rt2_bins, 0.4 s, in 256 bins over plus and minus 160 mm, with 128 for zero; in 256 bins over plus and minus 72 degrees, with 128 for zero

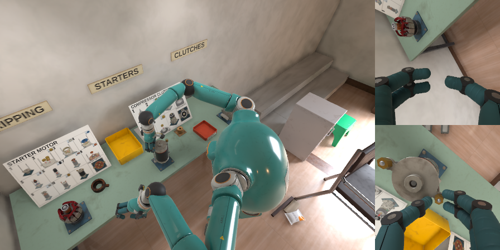R 498 48 195, 0 0 -100, -14 99 0, 16, tips 0 -17 145, 12 16 146, -12 16 146. L 425 432 242, 54 27 -79, -76 -25 -60, 20, tips 0 19 130, 12 -18 131, -12 -18 131. Base. Camera 100 606 1087, 22 -65 -73, -95 -32 0

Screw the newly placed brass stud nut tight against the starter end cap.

0 129 129 130 128 128 196 223 128 128 128 128 128 128 128 128 128 128 128 128 128 128 128 214 128 128 128 128 128 128 128 128 128 128 128 128
